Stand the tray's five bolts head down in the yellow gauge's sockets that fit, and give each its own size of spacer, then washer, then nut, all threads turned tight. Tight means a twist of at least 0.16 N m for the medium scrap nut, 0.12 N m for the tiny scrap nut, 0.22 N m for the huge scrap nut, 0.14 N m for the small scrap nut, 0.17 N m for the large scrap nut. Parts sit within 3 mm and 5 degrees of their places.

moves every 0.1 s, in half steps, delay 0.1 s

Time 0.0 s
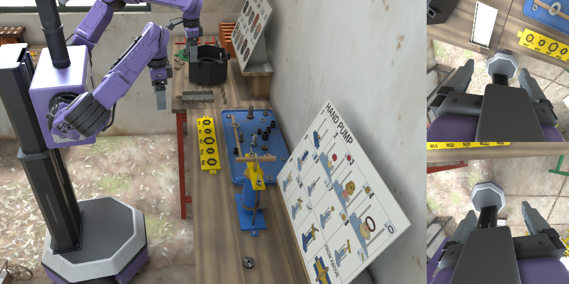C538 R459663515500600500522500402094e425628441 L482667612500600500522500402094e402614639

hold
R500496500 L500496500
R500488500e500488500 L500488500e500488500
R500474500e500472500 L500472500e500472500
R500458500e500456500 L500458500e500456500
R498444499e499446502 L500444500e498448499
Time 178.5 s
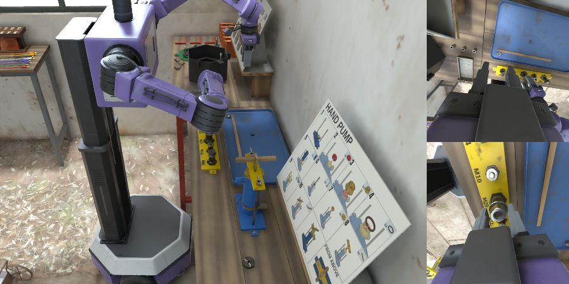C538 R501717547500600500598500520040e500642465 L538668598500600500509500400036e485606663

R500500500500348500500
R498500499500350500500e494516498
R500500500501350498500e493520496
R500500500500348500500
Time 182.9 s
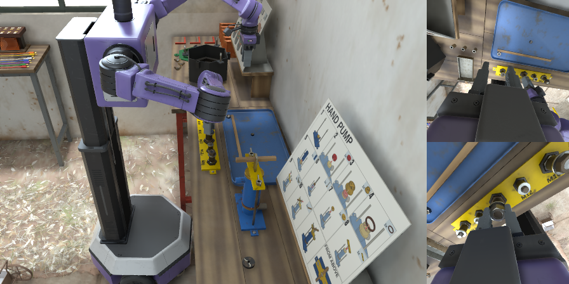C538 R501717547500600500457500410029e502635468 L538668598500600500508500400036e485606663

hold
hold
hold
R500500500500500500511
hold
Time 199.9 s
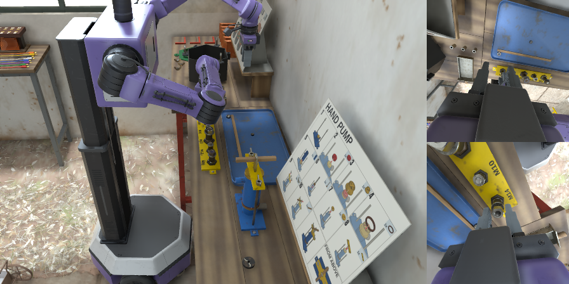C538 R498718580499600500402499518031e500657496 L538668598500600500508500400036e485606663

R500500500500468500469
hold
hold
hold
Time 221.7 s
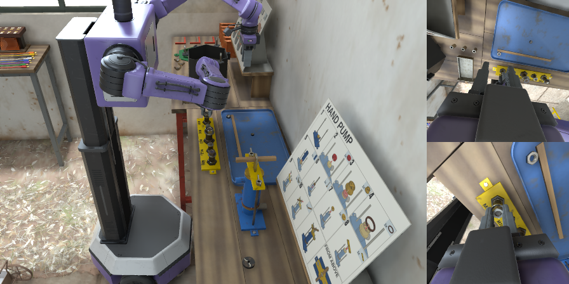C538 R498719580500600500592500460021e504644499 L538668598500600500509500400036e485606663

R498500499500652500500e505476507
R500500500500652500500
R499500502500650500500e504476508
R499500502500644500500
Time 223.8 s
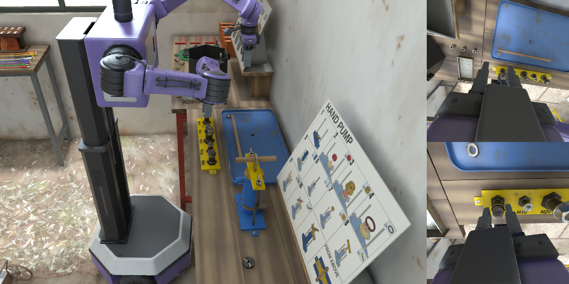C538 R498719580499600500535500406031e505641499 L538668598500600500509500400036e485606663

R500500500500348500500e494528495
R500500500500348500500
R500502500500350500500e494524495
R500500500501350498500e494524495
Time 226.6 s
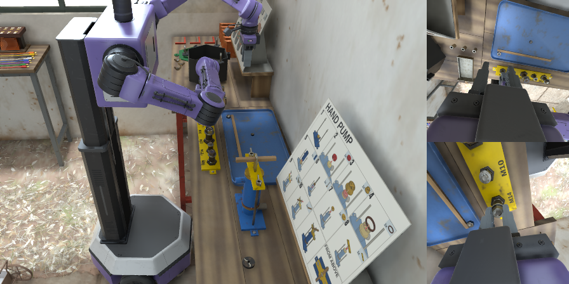C538 R498720580499600500401499515021e499657496 L538668598500600500509500400036e485606663

R500500500500638500500
R498500499500640500500e506486502
R498500499498640499500
R498500499499640502500e506486502
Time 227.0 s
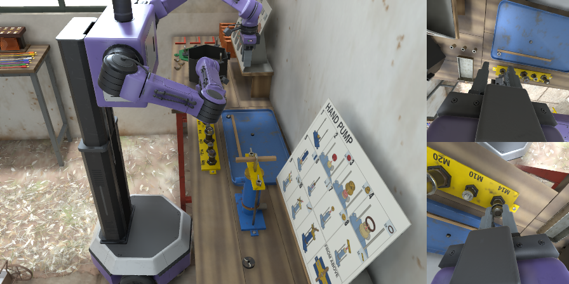C538 R498720580500600500442499581021e500655496 L538668598500600500508500400036e485606663

R500500500499640502500e506484505
R498500499499640502500e505486504
R498500499499640502500e506484505
R498500499499640502500e506482505
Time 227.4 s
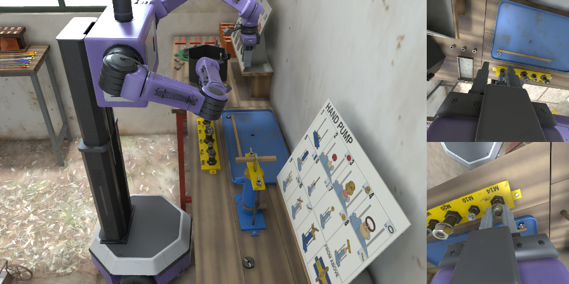C538 R499720580500600500518500598021e501653497 L539668598500600500509500400036e485606663

R498500499499640502500e506482505
R497500500499640502500
R497500500499638502500e506480505
R499500502499638502500e505484504
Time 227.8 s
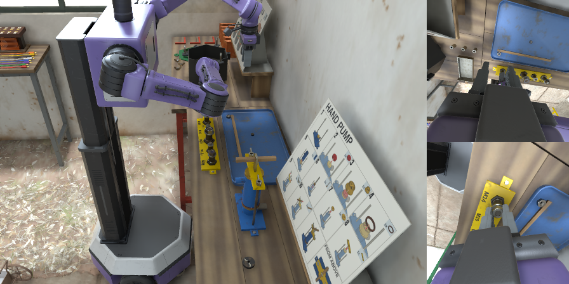C538 R499720580500600500584500555021e503649497 L538668598500600500509500400036e485606663

R499500502499640502500
R499500502500640500500e505480504
R499500502500640500500
R500500500502640501500e504482501
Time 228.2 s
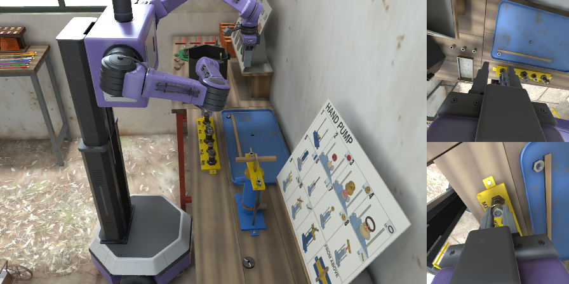C538 R498720580500600499598500478021e504646499 L538668598500600500509500400036e485606663

R500500500502640501500e505482504
R500500500502640501500e504482501
R499500502500640500500e505476504
R499500502500616500500
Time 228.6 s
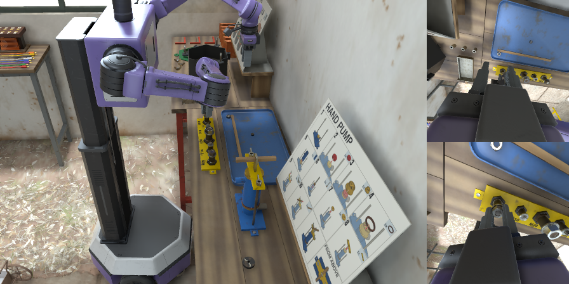C538 R498720580500600500552500414021e504642499 L538668598500600500508500400036e485606663

R499500502500572500500
hold
R500498500502510501500
hold
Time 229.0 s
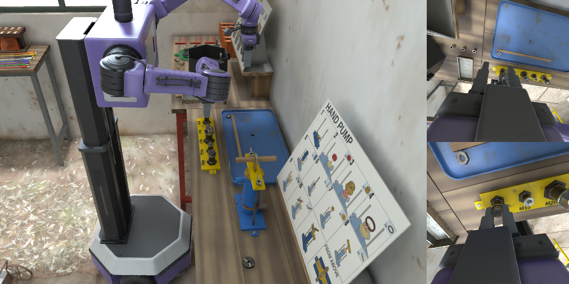C538 R498720580500600499504499400021e505639501 L538668598500600500509500400036e485606663

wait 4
R499498502
hold
hold
R499498502500500500510
hold
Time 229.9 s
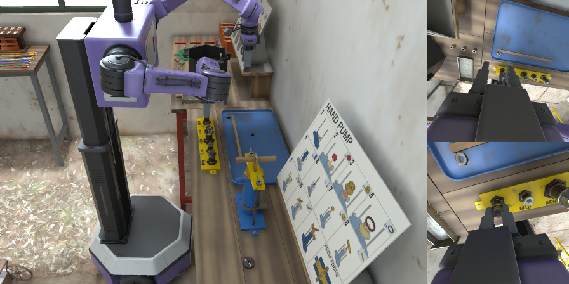C538 R498720580499600500502500400021e505639500 L539668598500600500509500400036e485606663

hold
hold
R501500498500480500500e498512496
R501500498501442498500
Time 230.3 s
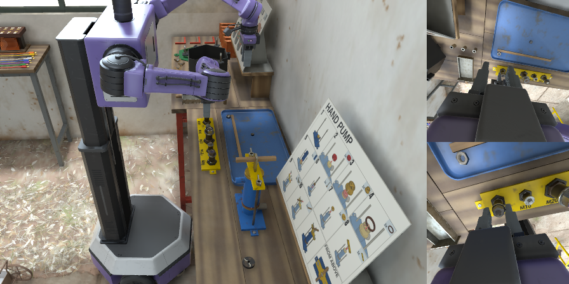C538 R498720580499600500502500400031e505639501 L538668598500600500509500400036e485606663

R501500498501408498500e496522492
R498500499500388500500
R497500500500382500500e495526493
R498502499500380500500
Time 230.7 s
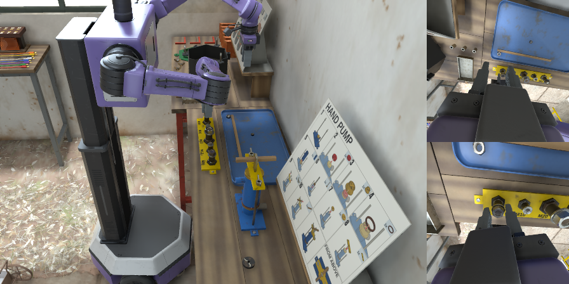C538 R498720580500600500543500410031e504641499 L538668598500600500509500400036e485606663

R500500500500400500500e495524493
R501500498500436500500
R500500500500470500469
hold
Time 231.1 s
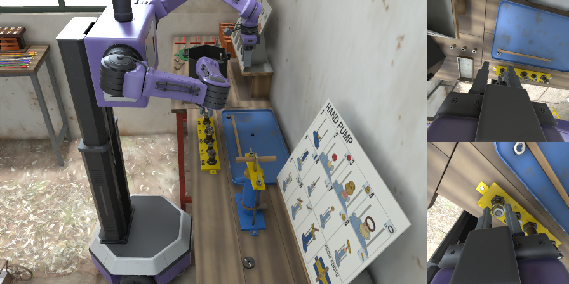C538 R498720580499600500586501449031e504645498 L538668598500600500509500400036e485606663

hold
hold
R500500500500522500500
R500500500500560500500
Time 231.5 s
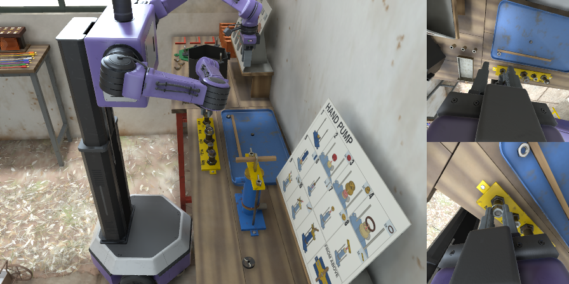C538 R498720580500600500588500452021e504645498 L538668598500600500509500400036e485606663

R500500500500594500500e505480504
R500500500500612500500e503484505
R500500500500618500500
R500500500500620500500e503480505
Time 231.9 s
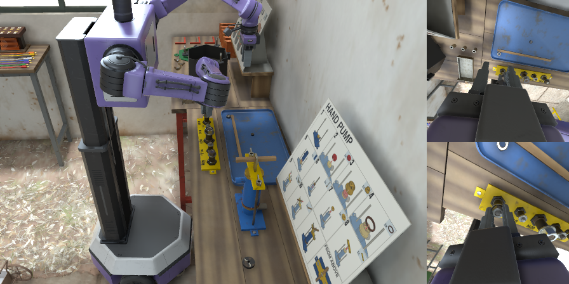C538 R498720580500600500560500420021e504643499 L538668598500600500509500400036e485606663

R500500500500600500500
R500500500500566500500
hold
hold
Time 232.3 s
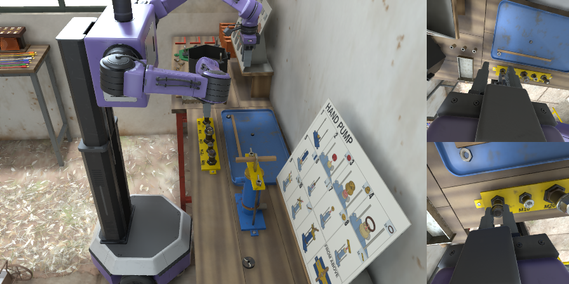C538 R498720580500600500508500400022e505640500 L538668598500600500509500400036e485606663

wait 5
R500502500
hold
hold
R500502500500502500510
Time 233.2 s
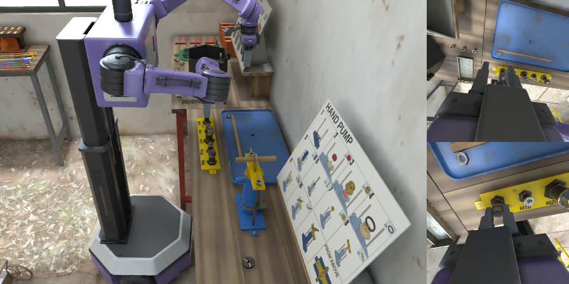C538 R498720580500600500503500400022e505639500 L538668598500600500509500400036e485606663

R500502500500502500509
hold
hold
R501488498
R504470495498502499500e504486493
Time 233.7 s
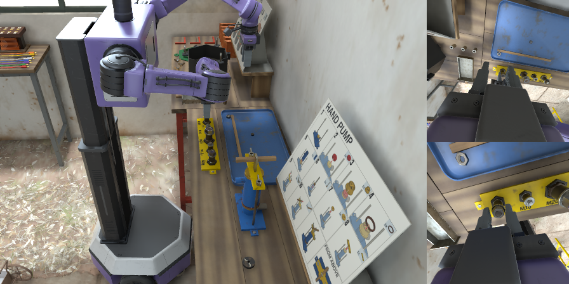C538 R498720580500600500502500400031e505639500 L538668598500600500509500400036e485606663

R524452475500506494500
R552444447499514486500
R584450414499520476469e510450417
R606466391499526470500e503458403
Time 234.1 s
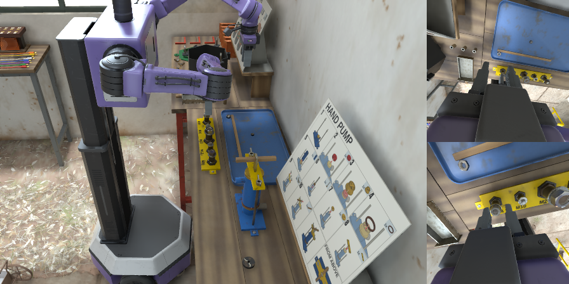C538 R502714577503600500499500400031e506635496 L538668598500600500509500400036e485606663

R618482377496528468500e497466398
R621492372494530466500e491474403
R621500369492532467500e487480413
R624504369492532467500e485484422
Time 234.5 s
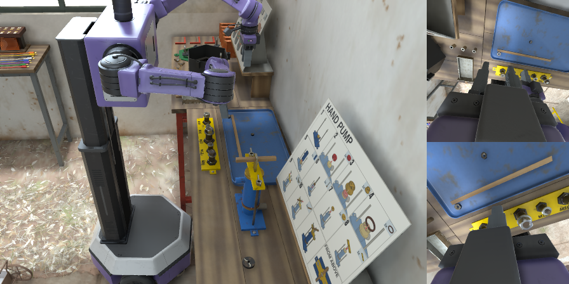C538 R520710557520598497484500401000e506629480 L538668598500600500508500400036e485606663

R623508368490532465500e484490432
R624512366489530467500e484496442
R621516367486530467500e483504452 Le500498500
R621518367486530467500e485510461
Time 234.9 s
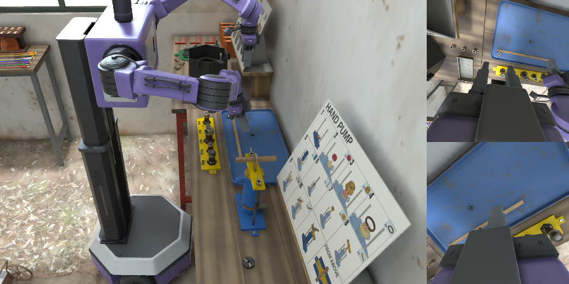C538 R537710538535593488468500405000e503627467 L538668598500600500509500400036e485607663

R621520367485530469500e489516473
R619524365482530469500e491520482
R614526369483530470500e497522495
R609528375482528472500e500530506
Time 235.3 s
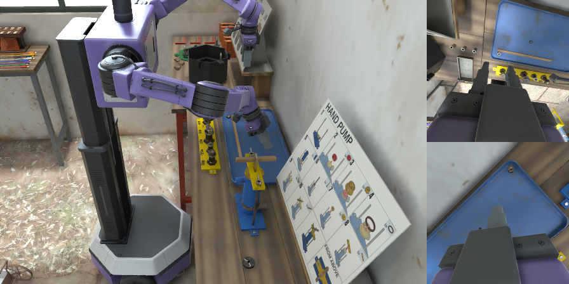C538 R560714513549583472450500413000e501629462 L538668598500600500509500400036e485607663

R591530393484524476500
R571528419487518481500
R544522448492512488500
R524514475495506493500
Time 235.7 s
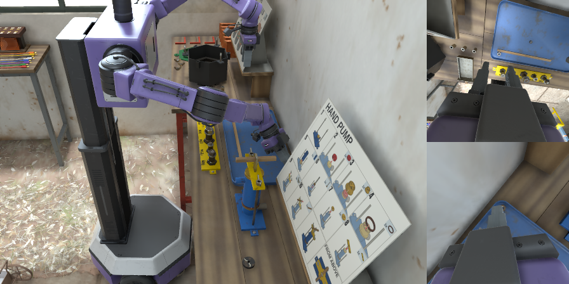C538 R576719494554572457438500422000e501634463 L538668598500600500508500400036e485606663

hold
hold
hold
R498514499
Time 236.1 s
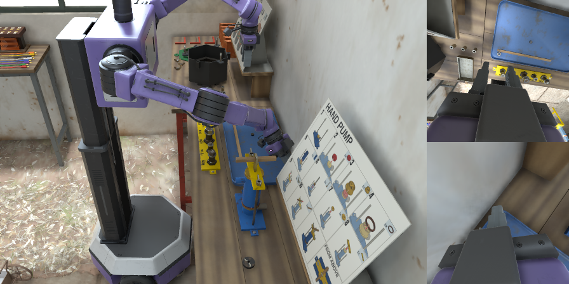C538 R579720491555570454436500423000e501635465 L538668598500600500509500400036e485606663

R497528500
R496536499
R497534500498500499500
R498526499
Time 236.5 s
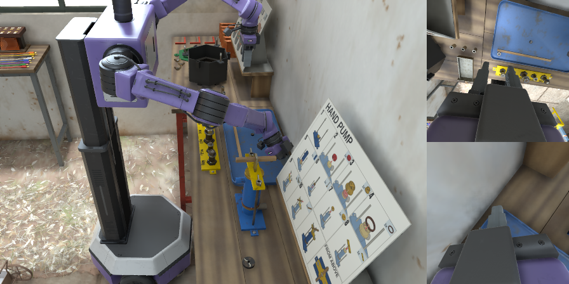C538 R578724491555570454436500423000e501637466 L538668598500600500509500400036e485606663

R500518500
R497508503
R492504509
R486502514
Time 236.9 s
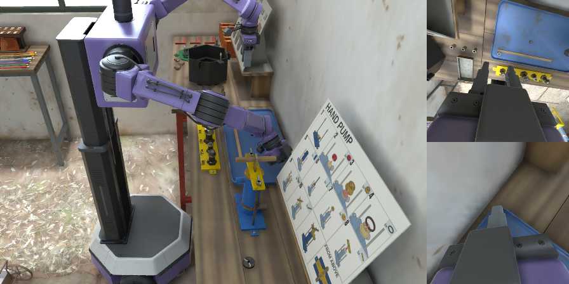C538 R578727491555569453436500423000e502639467 L538668598500600500508500400036e485606663

R479502519
R475502521e500504500
R475502521e498506499
R479502519
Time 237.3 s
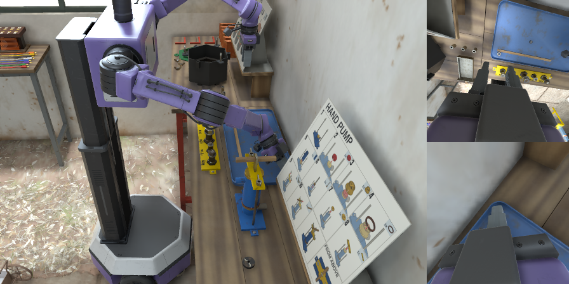C538 R575727493555569453436500423000e502639468 L538668598500600500508500400036e485606663

R484502513
R491502508
hold
R499494502
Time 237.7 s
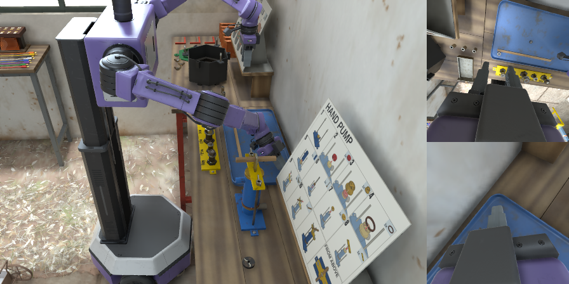C538 R572727496555569453436500423000e502639468 L538668598500600500508500400036e485606663

R499486502
R500472500
R500462500
R500460500
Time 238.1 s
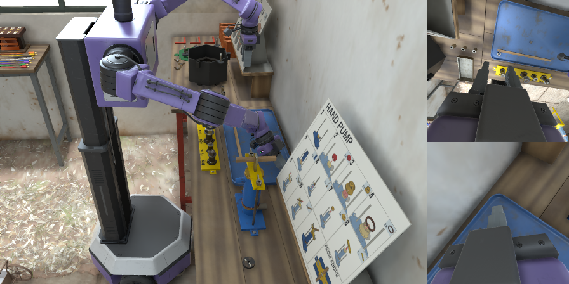C538 R572725496555569453436500423000e502638467 L538668598500600500509500400036e485606663

R501466498
hold
R501490498
hold
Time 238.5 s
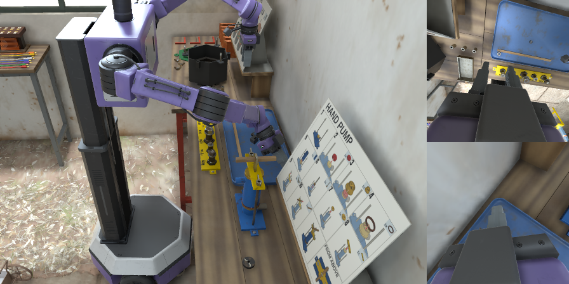C538 R572720496555569454436500423000e502634465 L538668598500600500509500400036e485606663

hold
hold
R500510503515480523528e486494464
R499518504531458547500e478490442
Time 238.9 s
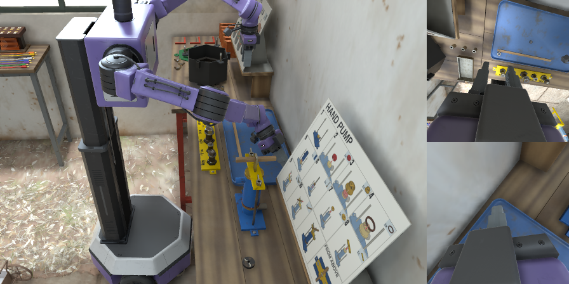C538 R572719496555570454436500423000e502634465 L538668598500600500509500400036e485606663

R498522506538442566500e472490434
R496520505539436572500e479498456
R496518505533436572500e493514489
R496518505526440569500e504530517
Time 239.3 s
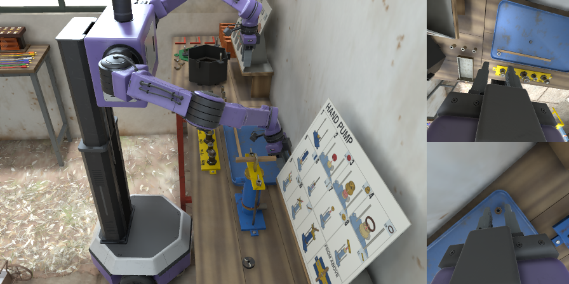C538 R571723497534592483463497407028e498633457 L538667598500600500509500400036e485606663

R495514506518458550500
R496506505511476527500
hold
hold
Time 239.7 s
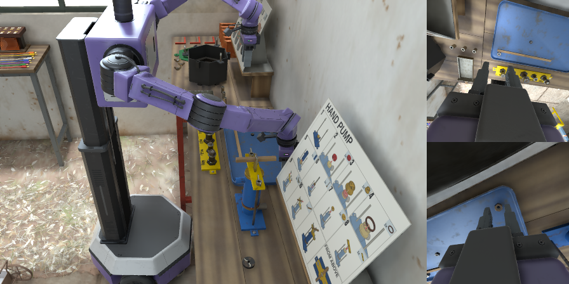C538 R571725497511599498485500401028e499637459 L539668598500600500509500400036e485606663

hold
hold
R502512501
R502522501
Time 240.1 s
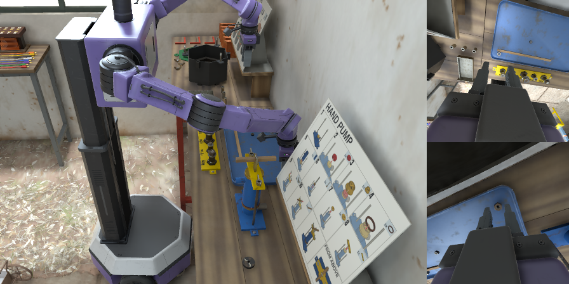C538 R571725497510599499486500401028e499637459 L538668598500600500509500400036e485606663

R501528498
R501526498
R501518498
R500512500
